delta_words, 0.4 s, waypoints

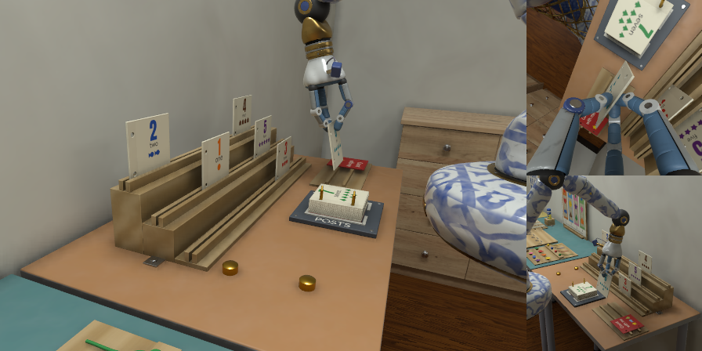R 160 150 827, 25 96 -10, -90 27 35, 1, tips 0 -11 146, 6 4 145, -6 4 146. Base. Camera 301, 1 31 95, 100 -5 0

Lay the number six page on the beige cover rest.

R right 38 down 33 away 49 tipnear 1 tipright 4 close 1t500509496i489494493m511493493 B500500500
